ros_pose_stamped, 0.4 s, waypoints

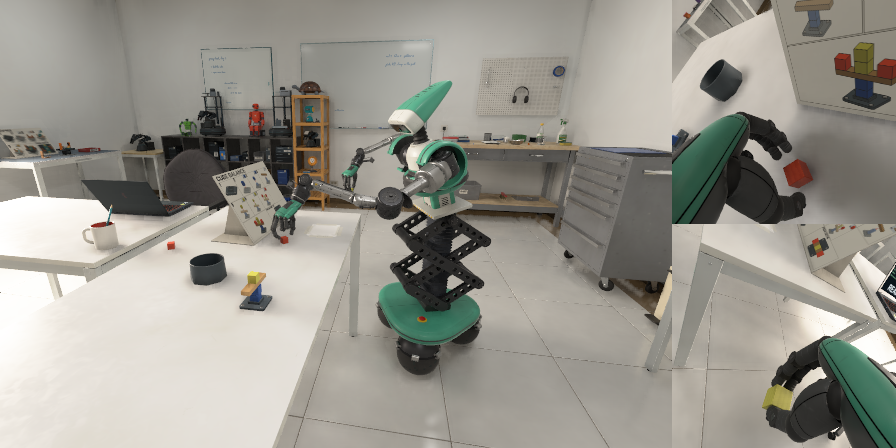R 337 -446 59, 0 0 -100, 77 63 0, 20, tips 15 27 125, 24 61 125, 6 63 125, -10 43 56, -22 42 51. L 731 225 38, 0 0 -100, -86 -50 1, 47, tips 15 -16 124, 24 -78 125, 6 -77 125, -10 -40 66, -22 -39 60. Base. Camera 714 1480 497, -14 -94 -32, -99 15 0
right_pose: {position: {x: 0.3372, y: -0.4464, z: 0.0589}, orientation: {x: 0.428, y: 0.904, z: 0.000, w: 0.002}}
right_gripper: {position: 0.0197}
right_thumb: {thumb_x: 0.0152, thumb_y: 0.0271, thumb_z: 0.1246}
right_index: {index_x: 0.0236, index_y: 0.0606, index_z: 0.1254}
right_middle: {middle_x: 0.0064, middle_y: 0.0630, middle_z: 0.1248}
right_ring: {ring_x: -0.0098, ring_y: 0.0430, ring_z: 0.0560}
right_little: {little_x: -0.0217, little_y: 0.0417, little_z: 0.0506}
left_pose: {position: {x: 0.7305, y: 0.2247, z: 0.0385}, orientation: {x: 0.867, y: -0.498, z: -0.001, w: 0.002}}
left_gripper: {position: 0.0466}
left_thumb: {thumb_x: 0.0153, thumb_y: -0.0159, thumb_z: 0.1240}
left_index: {index_x: 0.0235, index_y: -0.0777, index_z: 0.1253}
left_middle: {middle_x: 0.0060, middle_y: -0.0771, middle_z: 0.1254}
left_ring: {ring_x: -0.0099, ring_y: -0.0402, ring_z: 0.0660}
left_little: {little_x: -0.0215, little_y: -0.0390, little_z: 0.0596}
base: {forward: 0.0000, left: 0.0000, turn_left: 0.000}

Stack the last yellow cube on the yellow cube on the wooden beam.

right_pose: {position: {x: 0.3371, y: -0.4461, z: 0.0589}, orientation: {x: 0.428, y: 0.904, z: -0.001, w: 0.002}}
right_gripper: {position: 0.0053}
right_thumb: {thumb_x: 0.0166, thumb_y: 0.0389, thumb_z: 0.1217}
right_index: {index_x: 0.0220, index_y: 0.0516, index_z: 0.1222}
right_middle: {middle_x: 0.0063, middle_y: 0.0607, middle_z: 0.1238}
right_ring: {ring_x: -0.0100, ring_y: 0.0432, ring_z: 0.0560}
right_little: {little_x: -0.0214, little_y: 0.0417, little_z: 0.0505}
left_pose: {position: {x: 0.7311, y: 0.2243, z: 0.0229}, orientation: {x: 0.867, y: -0.498, z: -0.001, w: 0.002}}
left_gripper: {position: 0.0406}
left_thumb: {thumb_x: 0.0152, thumb_y: -0.0176, thumb_z: 0.1240}
left_index: {index_x: 0.0235, index_y: -0.0740, index_z: 0.1253}
left_middle: {middle_x: 0.0059, middle_y: -0.0750, middle_z: 0.1254}
left_ring: {ring_x: -0.0099, ring_y: -0.0402, ring_z: 0.0651}
left_little: {little_x: -0.0205, little_y: -0.0390, little_z: 0.0596}
base: {forward: 0.0001, left: 0.0004, turn_left: -0.001}
